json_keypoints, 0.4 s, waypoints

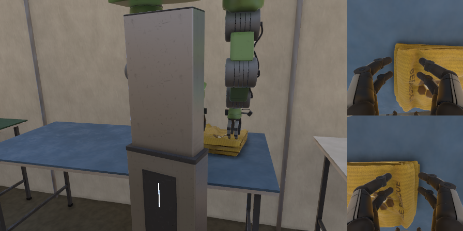R 454 -84 113, 0 0 -100, -100 -9 0, 57, tips 19 -36 147, 18 36 147, -18 37 147, -18 -36 147. L 429 117 114, 0 0 -100, 100 9 0, 57, tips 18 37 146, 18 -36 146, -18 -36 146, -18 36 147. Base. Camera -818 -432 548, 84 48 -24, 49 -87 -2
{"right": {"points": [453.7, -83.5, 233.1, 491.9, -80.3, 113.1, 415.6, -87.1, 113.1], "thumb": [18.5, -36.3, 146.8], "index": [18.4, 36.3, 146.7], "middle": [-18.4, 36.6, 147.0], "ring": [-18.4, -36.2, 146.9]}, "left": {"points": [429.8, 116.8, 233.6, 467.8, 120.0, 113.5, 391.1, 113.0, 113.7], "thumb": [18.4, 36.7, 146.2], "index": [18.4, -36.3, 146.5], "middle": [-18.4, -35.8, 146.4], "ring": [-18.4, 35.8, 146.8]}, "base": [0.0, 0.0, 0.000]}

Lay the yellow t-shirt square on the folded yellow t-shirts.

{"right": {"points": [460.0, -88.6, 250.8, 510.1, -84.2, 130.8, 410.2, -93.2, 130.7], "thumb": [18.5, -50.3, 146.8], "index": [18.4, 50.2, 146.7], "middle": [-18.4, 50.0, 147.0], "ring": [-18.4, -50.2, 146.9]}, "left": {"points": [436.7, 123.4, 250.7, 486.4, 127.8, 130.5, 386.2, 118.7, 130.8], "thumb": [18.4, 50.3, 146.2], "index": [18.4, -50.4, 146.5], "middle": [-18.4, -50.4, 146.5], "ring": [-18.4, 50.3, 146.9]}}
